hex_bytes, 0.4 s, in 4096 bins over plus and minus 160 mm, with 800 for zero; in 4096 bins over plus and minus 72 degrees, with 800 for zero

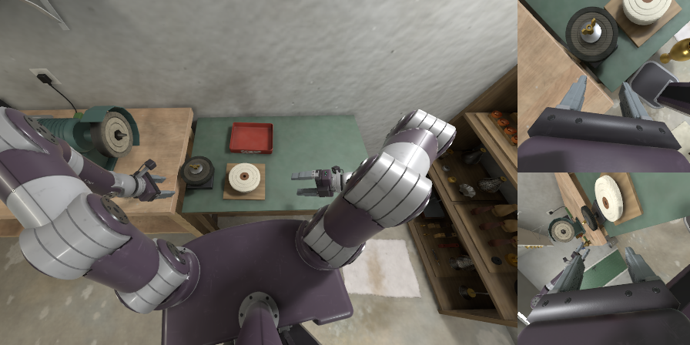R 147 667 318, -89 42 16, 35 87 -34, 75. L -355 683 316, 28 88 38, 62 14 -77, 60. Base. Camera 1685, 0 87 49, 100 0 0

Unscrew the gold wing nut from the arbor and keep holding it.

803808801800803D5433CA0470D98675871695F5C9800800800
